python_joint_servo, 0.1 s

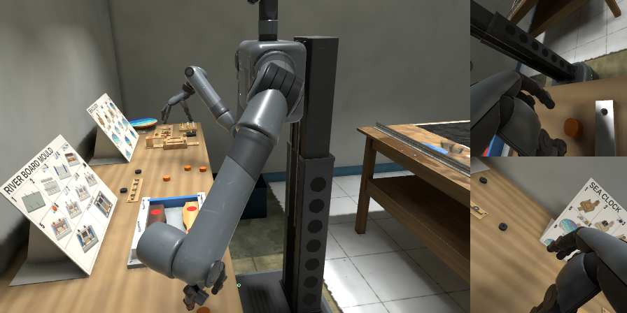R joints 1 -8 35 141 14 -106 -29, 373 -403 196, 0 0 -100, 100 0 0, 96, tips 17 -13 122, 29 106 123, 6 107 125, -18 107 121. L joints 45 90 -105 58 -31 84 -11, 324 565 65, 17 -18 -97, 74 67 0, 30, tips 17 -15 123, 26 -78 125, 6 -44 75, -13 -40 67. Torso joints 724. Base. Camera 327 1125 590, -13 -92 -36, -99 15 -2
right.servo_j([0.024, -0.146, 0.608, 2.462, 0.246, -1.855, -0.505])
right.gripper.move(0.096)
right.move_thumb(0.017, -0.013, 0.122)
right.move_index(0.029, 0.106, 0.123)
right.move_middle(0.006, 0.107, 0.125)
right.move_ring(-0.018, 0.107, 0.121)
left.servo_j([0.792, 1.575, -1.831, 1.013, -0.534, 1.461, -0.199])
left.gripper.move(0.030)
left.move_thumb(0.017, -0.015, 0.123)
left.move_index(0.026, -0.078, 0.125)
left.move_middle(0.006, -0.044, 0.075)
left.move_ring(-0.013, -0.040, 0.067)
torso.move(0.724)
base.move(0.000, 0.000, 0.000)

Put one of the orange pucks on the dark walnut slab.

right.servo_j([0.024, -0.146, 0.608, 2.463, 0.245, -1.855, -0.505])
left.servo_j([0.759, 1.522, -1.832, 0.963, -0.512, 1.445, -0.218])
left.move_thumb(0.017, -0.014, 0.124)
